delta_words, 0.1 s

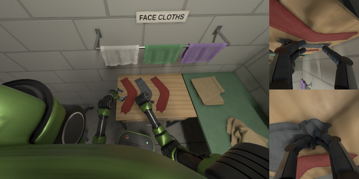R 80 817 327, 0 100 0, -43 0 -90, 0, tips 0 -11 146, 12 6 147, -12 7 147. L -98 754 385, 57 72 39, -44 -13 89, 44, tips 0 31 145, 12 -30 146, -12 -30 146. Base. Head 14 60. Camera 1638, 0 87 50, 100 0 0

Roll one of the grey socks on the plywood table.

R up 2 away 1 tipnear 1t500527483i500477487m500478488 L right 0 open 1t500501500i500500501m500500500 B500500500
